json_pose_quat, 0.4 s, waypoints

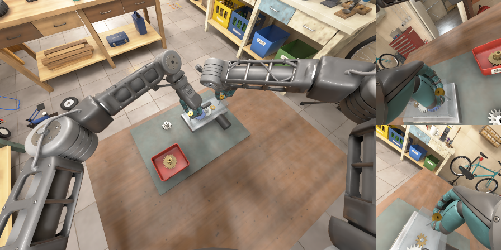R 588 -219 109, 1 1 -100, 39 -92 0, 16, tips 15 31 124, 24 61 125, 6 62 124, -10 43 56. L 516 -57 111, 0 0 -100, 69 72 0, 16, tips 14 -33 124, 23 -63 125, 6 -64 125, -10 -43 56. Base. Head -8 64. Camera 222 -8 597, 44 -6 -90, -13 -99 0
{"right": {"position": [0.588, -0.219, 0.109], "rotation": [0.002, -0.980, -0.198, -0.003], "gripper": 0.016, "thumb": [0.015, 0.031, 0.124], "index": [0.024, 0.061, 0.125], "middle": [0.006, 0.062, 0.124], "ring": [-0.010, 0.043, 0.056]}, "left": {"position": [0.516, -0.057, 0.111], "rotation": [0.002, 0.371, 0.929, -0.001], "gripper": 0.016, "thumb": [0.014, -0.033, 0.124], "index": [0.023, -0.063, 0.125], "middle": [0.006, -0.064, 0.125], "ring": [-0.010, -0.043, 0.056]}, "base": [0.000, 0.000, 0.000], "head": [-0.135, 1.112]}

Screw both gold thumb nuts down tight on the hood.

{"right": {"position": [0.588, -0.220, 0.109], "rotation": [0.002, -0.998, -0.060, -0.004], "gripper": 0.023, "thumb": [0.016, 0.026, 0.125], "index": [0.024, 0.065, 0.125], "middle": [0.007, 0.067, 0.125], "ring": [-0.010, 0.042, 0.056]}, "left": {"position": [0.515, -0.058, 0.113], "rotation": [0.001, 0.501, 0.866, -0.001], "gripper": 0.024, "thumb": [0.014, -0.027, 0.124], "index": [0.024, -0.067, 0.125], "middle": [0.006, -0.068, 0.125]}}
